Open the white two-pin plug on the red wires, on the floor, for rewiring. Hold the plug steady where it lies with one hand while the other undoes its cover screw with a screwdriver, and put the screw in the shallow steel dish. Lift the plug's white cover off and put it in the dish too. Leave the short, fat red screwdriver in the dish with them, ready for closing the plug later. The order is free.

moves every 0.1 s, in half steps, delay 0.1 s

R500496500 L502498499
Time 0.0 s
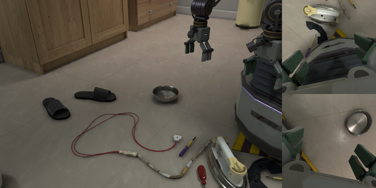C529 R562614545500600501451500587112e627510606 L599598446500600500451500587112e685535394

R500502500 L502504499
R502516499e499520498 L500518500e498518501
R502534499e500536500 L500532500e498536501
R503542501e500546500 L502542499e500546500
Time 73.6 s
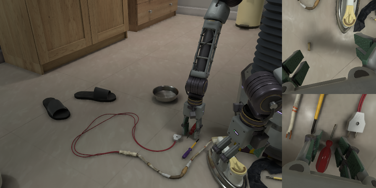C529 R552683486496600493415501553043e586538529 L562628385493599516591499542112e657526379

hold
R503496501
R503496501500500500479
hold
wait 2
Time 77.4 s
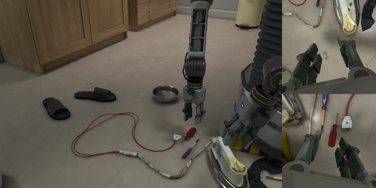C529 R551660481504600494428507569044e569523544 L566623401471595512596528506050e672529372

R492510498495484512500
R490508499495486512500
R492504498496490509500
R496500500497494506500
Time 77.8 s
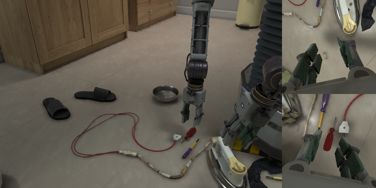C529 R549663481495599490419502559044e570524543 L566623401471595512596528506050e672529372

R499498498
R500498500
hold
hold
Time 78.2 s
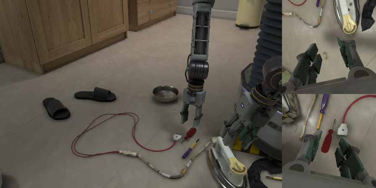C529 R548664481492599488418500557044e570524544 L566623401471595512596528506050e672529372

R503508505502500499497
R508520509502502499500
R512538516503504498500
R515550519505504497500
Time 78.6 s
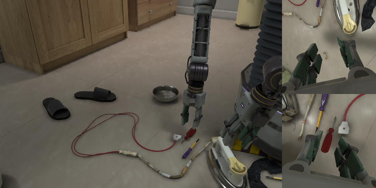C529 R549667483493599490418500558041e571526542 L566623401471595512596528506050e672529372

R512550516503504498500
R508542509502504499500
R501534506503502501500
R500528500
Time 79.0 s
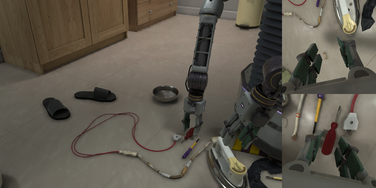C529 R551678486495600492420501560041e579533535 L566623401472595512596528506050e672529372

R499518498
R500510500
hold
hold
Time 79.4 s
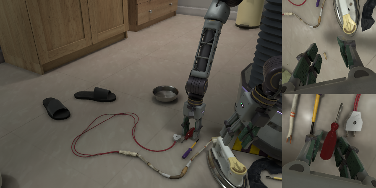C529 R551683486495600493420500560041e586538529 L566623401471595512596528506050e672529372

hold
R501496502500500500479
hold
hold
R502496499
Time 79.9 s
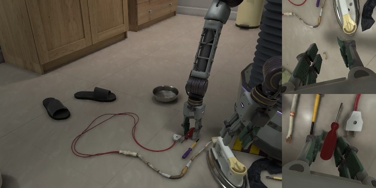C529 R551683486495600493420500560039e586538528 L566623401471595512596528506050e672529372

hold
hold
R500496500498500501494
hold
R501496502
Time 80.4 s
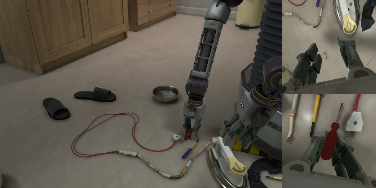C529 R551683486495600493420500560025e586538528 L566623401471595512596528506050e672529372

hold
hold
R505496504
R510494510
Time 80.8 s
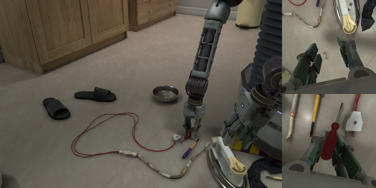C529 R551683486495600493420500560025e586538529 L566623401471595512596528506050e672529372

R515494519
R521494525e481488527
R523496528
R520496528
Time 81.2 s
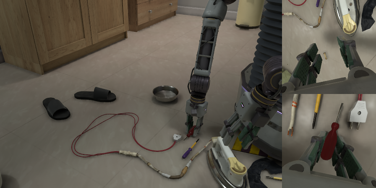C529 R554683489494600493420500560025e583536534 L566623401471595512596528506050e672529372

R516498521502500499500
R511498515
R507498505
hold
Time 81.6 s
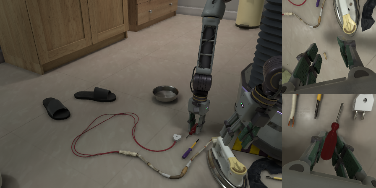C529 R558683494495600493420500560025e582535538 L566623401471595512596528506050e672529372

R501496502
hold
hold
R500496500500500500510
